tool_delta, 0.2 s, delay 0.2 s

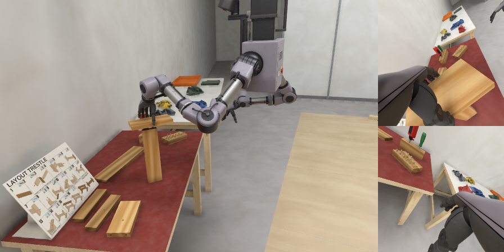R 277 678 1940, 0 100 0, -76 0 65, 96, tips 15 -12 123, 26 105 124, 5 106 125, -16 106 122, -40 102 103. L -218 437 1305, 2 100 -5, 35 -5 -93, 94, tips 15 -5 126, 27 -114 118, 5 -114 121, -17 -113 118, -40 -105 102. Base. Camera 801, -2 34 94, 100 6 0

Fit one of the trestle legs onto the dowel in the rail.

R500500500 L499499507500500500485t503454491i500519505m500516503r500511503l500498499 B500500500
